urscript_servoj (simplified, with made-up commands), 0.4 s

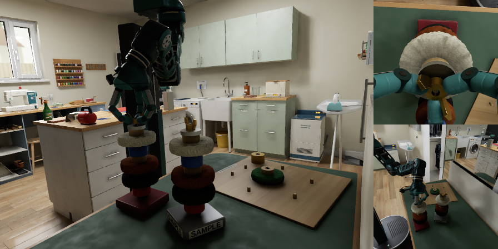R joints 70 49 70 -35 -95 -130, 211 -551 243, -2 -1 -100, 66 75 -2, 17, tips 0 -17 136, 15 9 136, -13 7 135. Torso joints 799. Base. Camera 585 -1089 352, -38 91 -18, 92 38 -5
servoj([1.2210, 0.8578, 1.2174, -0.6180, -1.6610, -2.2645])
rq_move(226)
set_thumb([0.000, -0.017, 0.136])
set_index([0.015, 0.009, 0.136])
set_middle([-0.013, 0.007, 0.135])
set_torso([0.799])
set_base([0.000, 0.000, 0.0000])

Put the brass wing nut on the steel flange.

servoj([1.2201, 0.8583, 1.2152, -0.6209, -1.6616, -2.2599])
rq_move(215)
set_thumb([0.000, -0.020, 0.136])
set_index([0.018, 0.010, 0.136])
set_middle([-0.015, 0.009, 0.136])
set_base([0.000, 0.000, -0.0001])
